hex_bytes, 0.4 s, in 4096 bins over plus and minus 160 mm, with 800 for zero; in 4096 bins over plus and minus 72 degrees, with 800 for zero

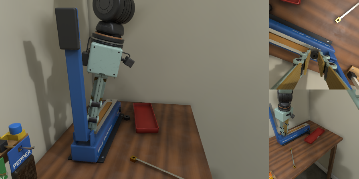R -130 296 570, -23 97 -3, 14 0 -99, 26. Camera 400, 0 32 95, 100 -1 0

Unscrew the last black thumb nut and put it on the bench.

7FF7F48027B17FD6B7E2E
